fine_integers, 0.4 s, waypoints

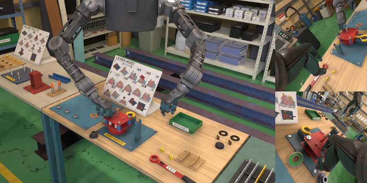R 497 -158 83, 1 0 -100, 35 94 0, 12, tips 17 28 106, 17 66 108, 6 43 73, -10 40 65. L 667 165 215, -1 0 -100, -32 95 1, 17, tips 15 -25 125, 15 -70 125, 6 -43 74, -10 -40 66. Base. Camera 1833 -68 947, -88 6 -46, 6 100 2
49698,-15763,8303,5608,30853,4,1198,1706,2760,10634,1745,6610,10798,639,4305,7339,-1020,4003,6513,66727,16486,21451,5088,-30935,-78,1665,1522,-2475,12455,1536,-6951,12542,601,-4329,7428,-997,-3994,6583,0,0,0

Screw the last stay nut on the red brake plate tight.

49713,-15547,8403,1955,31386,59,296,1707,3260,10633,1866,5681,10824,639,4403,7434,-1020,4003,6524,66729,16500,21464,5085,-30933,-72,1667,1513,-2503,12452,1508,-6886,12537,589,-4354,7391,-997,-3996,6568,5,8,4
